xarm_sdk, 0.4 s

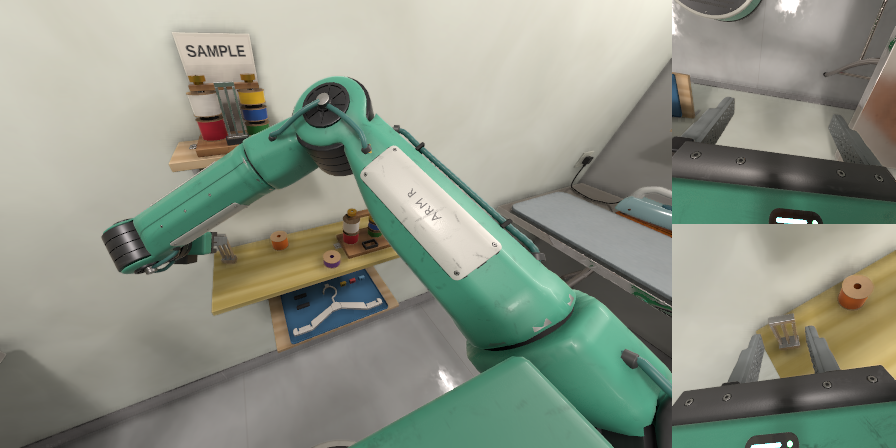R 647 114 119, 70 -30 -64, -39 -92 0, 49. L 365 438 175, 0 0 -100, 0 100 0, 110. Base. Head -21 38. Camera 135 -28 511, 73 -29 -62, -36 -93 0
right.set_servo_cartesian([647.2, 114.4, 118.5, 180.0, -49.9, -23.1])
right.set_gripper_position(376)
left.set_servo_cartesian([364.9, 437.6, 174.6, -179.9, -0.1, -180.0])
left.set_gripper_position(850)
base.move(0.0, 0.0, 0.0)
head.move(-21.3, 38.2)

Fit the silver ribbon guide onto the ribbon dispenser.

right.set_servo_cartesian([676.2, 102.9, 97.5, 179.9, -49.9, -22.5])
right.set_gripper_position(352)
left.set_servo_cartesian([364.9, 437.6, 174.7, -180.0, -0.1, -180.0])
base.move(0.0, 0.1, 0.0)
head.move(-21.2, 38.2)
